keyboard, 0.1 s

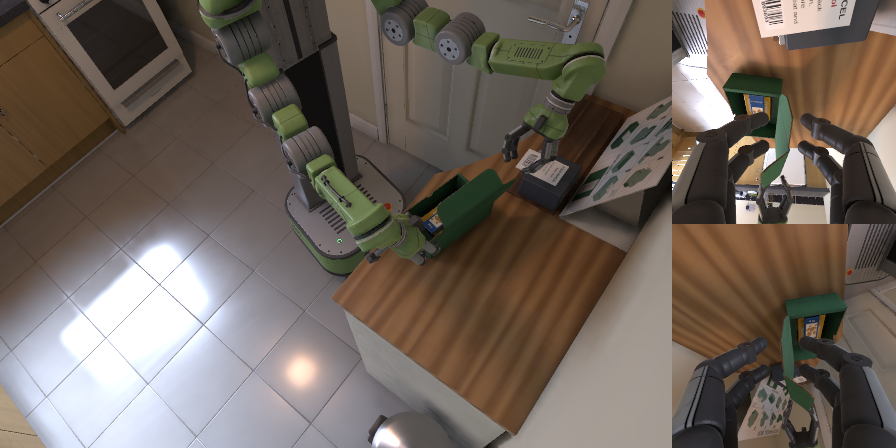R 59 967 514, 40 86 32, -50 -8 86, 35, tips 18 -26 147, 18 25 146, -18 25 147, -18 -26 147. L 318 963 710, -40 87 -30, 65 4 -75, 35, tips 18 26 147, 18 -25 147, -18 -25 146, -18 25 147. Base. Camera 1962, -12 85 51, 99 14 0

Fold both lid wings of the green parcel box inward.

R> x1 L> s1
